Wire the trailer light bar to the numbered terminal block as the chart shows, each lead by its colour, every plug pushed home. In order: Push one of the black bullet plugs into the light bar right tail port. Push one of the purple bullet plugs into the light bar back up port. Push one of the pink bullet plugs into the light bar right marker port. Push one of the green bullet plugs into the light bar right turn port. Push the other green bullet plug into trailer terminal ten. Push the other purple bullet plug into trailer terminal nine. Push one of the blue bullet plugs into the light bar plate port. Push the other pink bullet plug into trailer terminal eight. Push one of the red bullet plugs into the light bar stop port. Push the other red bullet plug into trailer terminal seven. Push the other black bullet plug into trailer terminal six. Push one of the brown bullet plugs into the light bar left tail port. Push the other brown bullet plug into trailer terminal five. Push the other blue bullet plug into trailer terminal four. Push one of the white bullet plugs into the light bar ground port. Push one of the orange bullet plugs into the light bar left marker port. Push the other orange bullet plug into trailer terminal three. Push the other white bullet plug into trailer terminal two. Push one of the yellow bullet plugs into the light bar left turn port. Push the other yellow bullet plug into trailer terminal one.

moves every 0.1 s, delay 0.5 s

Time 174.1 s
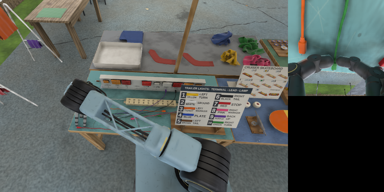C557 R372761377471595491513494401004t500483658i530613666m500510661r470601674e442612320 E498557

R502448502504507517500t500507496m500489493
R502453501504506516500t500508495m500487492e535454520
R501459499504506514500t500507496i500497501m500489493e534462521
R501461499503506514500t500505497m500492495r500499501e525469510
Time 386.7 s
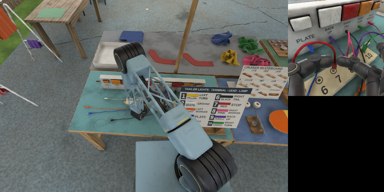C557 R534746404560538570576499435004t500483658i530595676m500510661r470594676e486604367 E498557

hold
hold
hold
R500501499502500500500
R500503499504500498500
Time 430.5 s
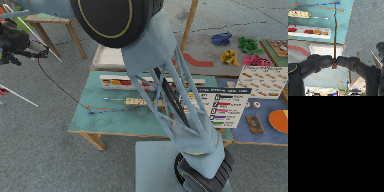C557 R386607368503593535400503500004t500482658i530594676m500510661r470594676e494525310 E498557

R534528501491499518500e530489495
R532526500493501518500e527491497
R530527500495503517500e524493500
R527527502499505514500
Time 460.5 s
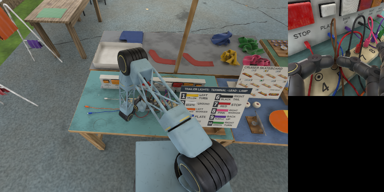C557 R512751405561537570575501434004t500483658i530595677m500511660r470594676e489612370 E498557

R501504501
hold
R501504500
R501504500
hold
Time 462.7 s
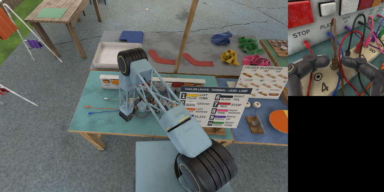C557 R513752405561537570575501434023t500475658i530623659m500522660r470624657e489613370 E498557

R443473475490503507500e498461488
R434481480485511512500e512465497
R432487483482515516500e521471504
R432490487478518521500e532477512
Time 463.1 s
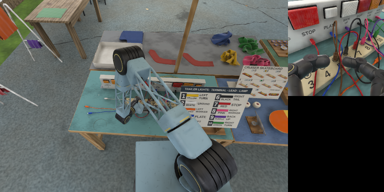C557 R505744397558538572578501437023t500476658i530624657m500522660r470625657e485607367 E498557

R431493489476520525500e542485519
R431495494475521530500e551493525
R432498496475520534500e556505529
R432500498476519536500e558514530
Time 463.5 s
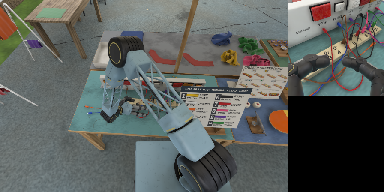C557 R482735387557555561574499432023t500476658i530624657m500522660r470625657e484592362 E498557

R433502499479517536500e555525529
R432504501483516535500e547534526
R433508500486515533500
R433514500489513530500
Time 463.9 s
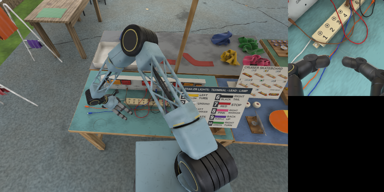C557 R454733381544586525554497416023t500476658i530624657m500522660r470625657e498586368 E498557

R435519499493511526500
R440523499497508519500e492542504
R450522499499505513500e485536500
R470515500500502508500
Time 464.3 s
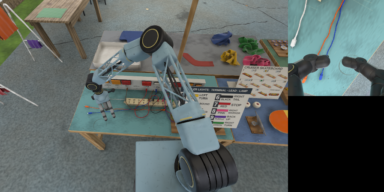C557 R426734379503600494535494406023t500476658i530624657m500522660r470625657e516594379 E498557

R488506501
hold
hold
R499518500500501501500
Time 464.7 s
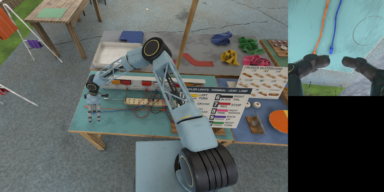C557 R400741378473595487524494403023t500476658i530624657m500522660r470625657e518610382 E498557

R498535500
R498546498500501501500
R497543499501501501500
R495533497
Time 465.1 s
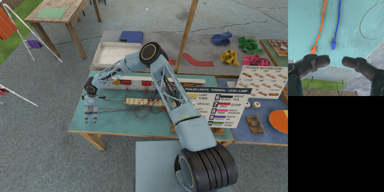C557 R395744378468594488523495403023t500476658i530624657m500522660r470625657e514616382 E498557

R493521498
R494510498
hold
hold
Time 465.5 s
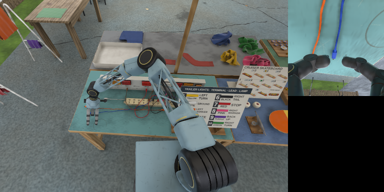C557 R394757378467594487522495403023t500476658i530624657m500522660r470625657e512624381 E498557

hold
R499501500
R499502500
R499502499
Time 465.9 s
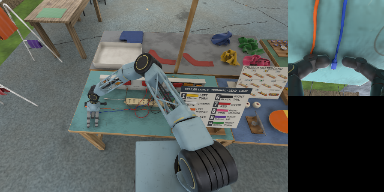C557 R392765377467594488522496402022t500476658i530625657m500522660r470625657e508630380 E498557

R499502499t500499501
R499503499
R499503499t500500501m500498500
Rt500503501m500495500
hold
Rt500503501m500495500
Rt500503501m500495500
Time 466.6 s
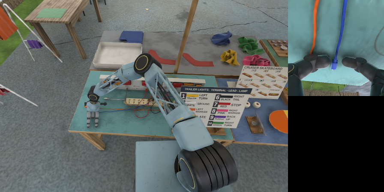C557 R391765377467594489522496402022t500477657i530625657m500522660r470625657e507631380 E498557

Rt500503501m500495500
Rt500503501m500495500
Rt500503500m500495500
Rt500503500m500495500
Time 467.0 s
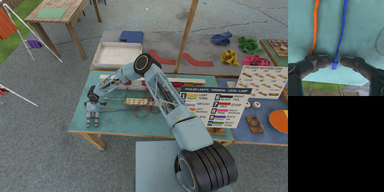C557 R391765378467594489522496402016t500479657i530625656m500518660r470625657e507631380 E498557

Rt500504501m500495500
Rt500501500m500497498r500499501
R499504499t500504498i500495504m500492495r500494505
Rt500507496i500493506m500486491r500493506
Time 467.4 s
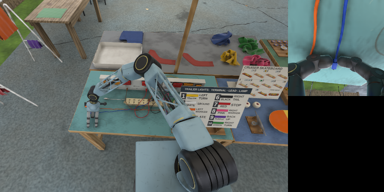C557 R391765378467594489522496402007t500482657i530625656m500512660r470625657e507631380 E498557

Rt500508496i500493506m500485491r500492506
Rt500509496i500493506m500484491r500492506
Ri500493506r500492506
Ri500493506r500492505
Ri500492506m500484490r500492505
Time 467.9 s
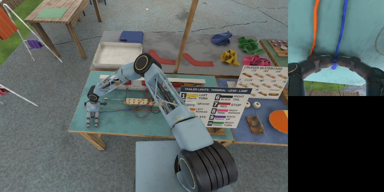C557 R391765377467594489522496402005t500483657i530625657m500511660r470623658e507631380 E498557

Rr500492505
Rr500492505
R500499500500500500500i500492506r500492505
R503490501501500500500r500492504
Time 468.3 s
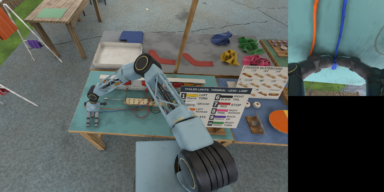C557 R391765377467594488522495402004t500483657i530623658m500511660r470614666e507631380 E498557

R506477503502499499500t500509495i500492506
R515460505505495491500i500492505
R523448506507490480500t500508495i500492505m500486491r500497501
R529444507509486471500t500509494i500492505m500485490e468445482
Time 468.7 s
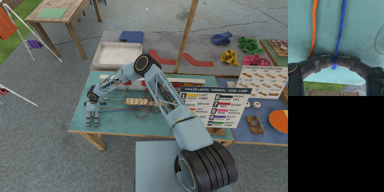C557 R391765377467594487522494403004t500483657i530622659m500511661r470604672e507632380 E498557

R533448506512483465500i500492505e459454475
R537456507515482463500t500509495i500492505e451460468
R539463506517482463500i500492504e448467464
R541469506519483464500i500492504e450474463
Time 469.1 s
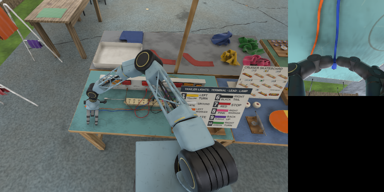C557 R394757378472595489524496403004t500483658i530613666m500510660r470596676e507623380 E498557

R545473506522483465500e454480463
R550476507524482466500e458484464
R554479507525482468500e462488466
R560483507525484471500e470492472
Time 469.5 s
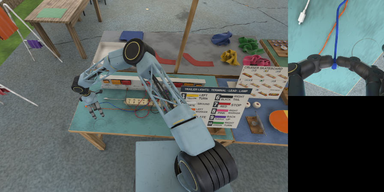C557 R408737382513599504543497410004t500483658i530603672m500510660r470594676e494603372 E498557

R567487508523486476500e479496480
R571494508516491484500e497493494
R572499508e513490507
R573506509e523491516
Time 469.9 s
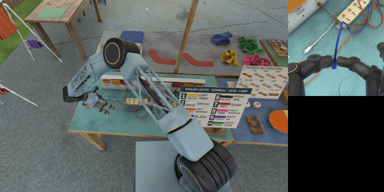C557 R427726385549578537563497422004t500483658i530596676m500510660r470594676e478593358 E498557

R572512510e525496519
R567522513t500508495i500499501m500486492e523507521
R561531517t500509495m500485491e520519522
R552541522t500508495m500486492e516530522
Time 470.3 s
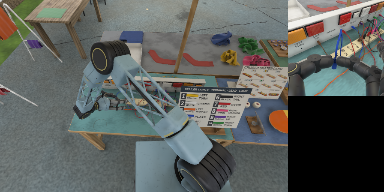C557 R453720390559546567576497435004t500483658i530596676m500510660r470594676e472588351 E498557

R543546524t500509495m500485491e514536521
R531541523500500500500e509536516
R521533519e507530512
R511518512e505516507
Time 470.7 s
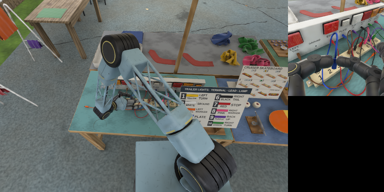C557 R481725394559544568576497436004t500483658i530595676m500510660r470594676e481586358 E498557

hold
hold
Rt500507496i500499500m500489493
R500500500t500504498m500493496
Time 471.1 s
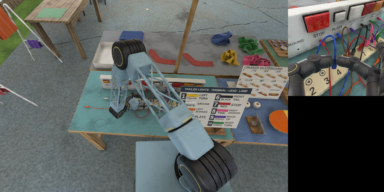C557 R499741403560543567576496435004t500483658i530595677m500510661r470594676e486599366 E498557

hold
hold
R500502499503500499500i500501500
R501504499506500497500
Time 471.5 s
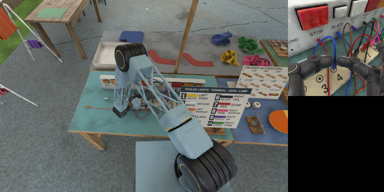C557 R502746406560543567576496435004t500483658i530595677m500510661r470594676e487604368 E498557

R501504499508500496500t500505497m500492495
R501502500508501496500m500493496
R500502499
R501503500502500499500
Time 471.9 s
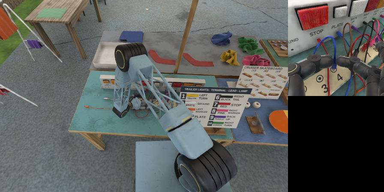C557 R502746406560544567576497435004t500482658i530593677m500510661r470594676e488604368 E498557

R501502500
R501502500
R499502500
R500503500
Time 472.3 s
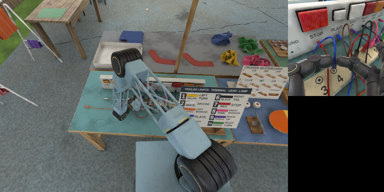C557 R502747406562534571575499434004t500482658i530595677m500510661r470594676e483610366 E498557

R500503500
hold
R500502500
R500502499
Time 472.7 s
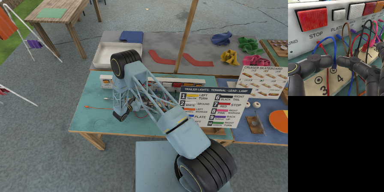C557 R502748406562533571576500435004t500482658i530595677m500510661r470594676e482612366 E498557

R500503500
R500503500m500491495
R501503500t500506496m500490494
R501503499t500507496m500488493
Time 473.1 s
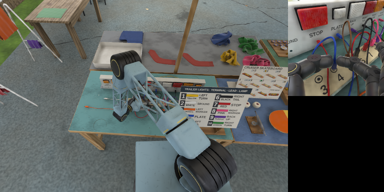C557 R502749406562533571576500435004t500482658i530595677m500510661r470594676e481613366 E498557

R500503499t500508495m500487492
R500504500t500509495m500486491
R500504500500500500500m500485491
hold
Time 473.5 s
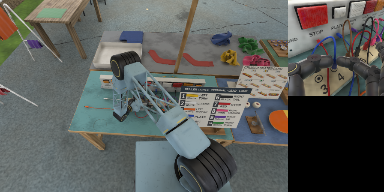C557 R502750406562533571576500435004t500482658i530595677m500510661r470594676e481614366 E498557

R501503500t500510495m500484490
R501504500
hold
hold
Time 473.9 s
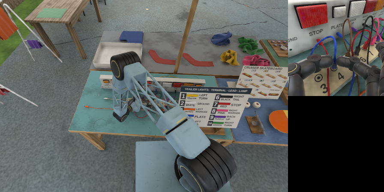C557 R502751406562533571576500435004t500483658i530595677m500510661r470594676e481614366 E498557

hold
hold
R500504500
R500505500
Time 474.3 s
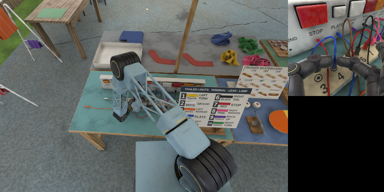C557 R502751406562533572576500435004t500483658i530595677m500510661r470594676e481615366 E498557

hold
R501504500
hold
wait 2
R501504500
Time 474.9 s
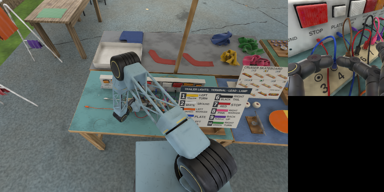C557 R502751406562533572576500435004t500483658i530595677m500510661r470594676e481615366 E498557

R501505500
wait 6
R502505501
R502505502
R503505503
R503505503
R503503502
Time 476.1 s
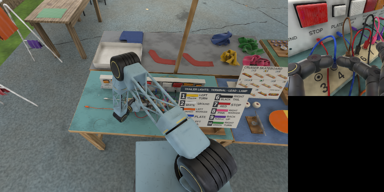C557 R502751406562533572576500435004t500483658i530595677m500510661r470594676e481615366 E498557

R503503500
R503504498
R501504497
R499504498
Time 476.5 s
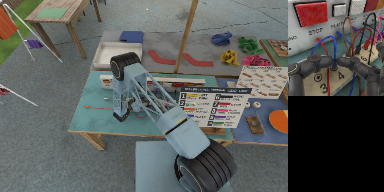C557 R502752406562533571576500435004t500483658i530595677m500510661r470594676e481615366 E498557

R498504500
R498505501
R499505503
R501504503
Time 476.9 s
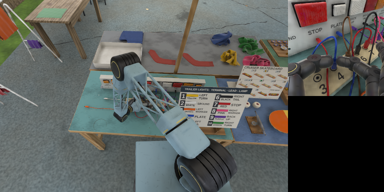C557 R502752406562533571576500435004t500482658i530595677m500510661r470594676e481615366 E498557

R502504501
R502505500
hold
hold
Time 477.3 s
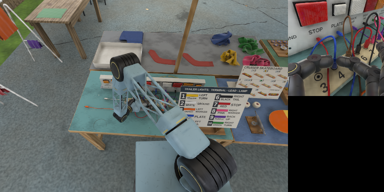C557 R502752406562533571576500435004t500483658i530595677m500510661r470594676e480616365 E498557

hold
hold
hold
R501500500t500509495i500502499m500485491r500502499
R501499500t500503497i500513493m500495495r500513494
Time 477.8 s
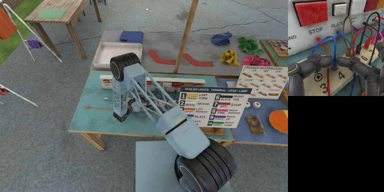C557 R502752407562533571576500435004t500483658i530595677m500510660r470594676e480616366 E498557

Rt500496500i500522487m500507499r500525485
Rt500493501m500512500r500520488
Rt500492501i500516489m500513501r500516489
Ri500512490m500508501r500510492
Rt500498500i500508493m500502500
hold
Ri500505496
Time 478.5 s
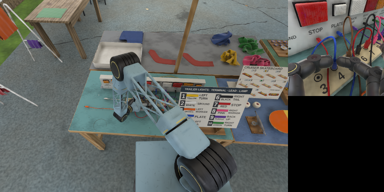C557 R502752406562533571576500435005t500482657i530606671m500511659r470607670e481615365 E498557

R496497494
R487490485i500503497
R475479477498502502500e493478492
R464467474494504505500e501460494
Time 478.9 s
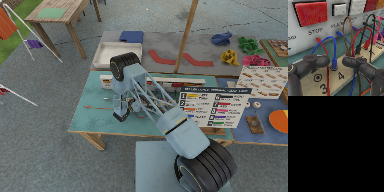C557 R502752406562533571576500435024t500475658i530622660m500523660r470623658e480616365 E498557

R453465483488509512500e516448501
R443474500480514520500e535451512
R438486515475518526500e551462522
R440493522474519530500e560478528
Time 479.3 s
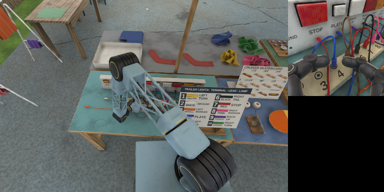C557 R500751404562533571576500435023t500475658i530625657m500522660r470624657e479614364 E498557

R445495522476520533500e565491530
R448495522478520536500e568500530
R450497522480519538500e569510529
R450498521483519539500e568519527
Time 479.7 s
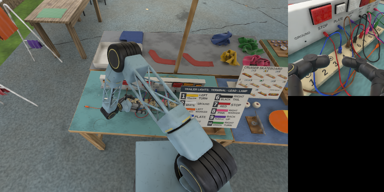C557 R482739397562552558568500427023t500475658i530625657m500522660r470624657e484597364 E498557

R448499521485519539500e566531525
R444499522488519540500
R448507521491517537500
R458520517494514531500
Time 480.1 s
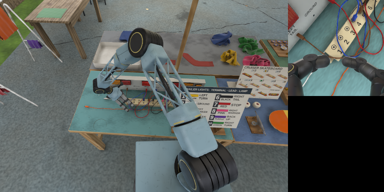C557 R459738403543588520546498411023t500475658i530625657m500522660r470624657e507592375 E498557

R473523510497509522500
R487515505499505512500
hold
hold
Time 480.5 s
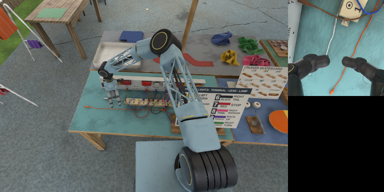C557 R436738410496600495523496403023t500475658i530625657m500522660r470624657e529603384 E498557

hold
hold
hold
hold
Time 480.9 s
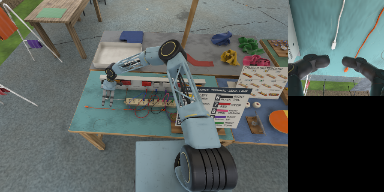C557 R423744414466594491511495401023t500475658i530625657m500522660r470624657e539617387 E498557

R499500500
hold
hold
hold
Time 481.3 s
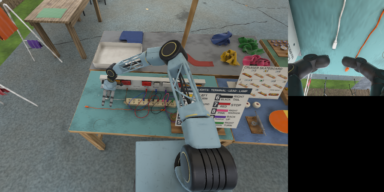C557 R423744414465593492510495401023t500475658i530625657m500522660r470624657e540618387 E498557

R500517499
R499534498
R498546496
R497542497500501500500e491532499
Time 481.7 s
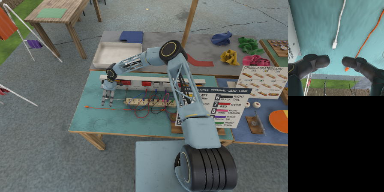C557 R423744414465593492510495401023t500475658i530625657m500522660r470624657e539618387 E498557

R495532497
R493521498
R494509500
R498503499
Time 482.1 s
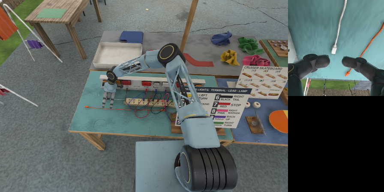C557 R422753414465593492510495401023t500475658i530625657m500522660r470624657e538622387 E498557

hold
hold
hold
R499500500
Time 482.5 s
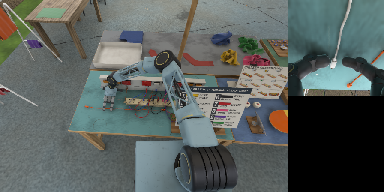C557 R420764413465593491509494401023t500475658i530625657m500522660r470624657e534632387 E498557

R499501500
R498503500
R498503499
R498503499
